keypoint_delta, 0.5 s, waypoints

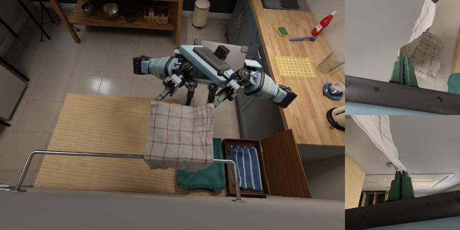R -40 616 356, -65 2 -76, 15 -98 -14, 2. L 211 616 335, -67 1 -74, -15 98 15, 2. Base. Camera 1131, 3 91 42, 100 -4 0

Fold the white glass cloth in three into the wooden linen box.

R497441511505503496508514493 L496441510506504495509515492 B500500500
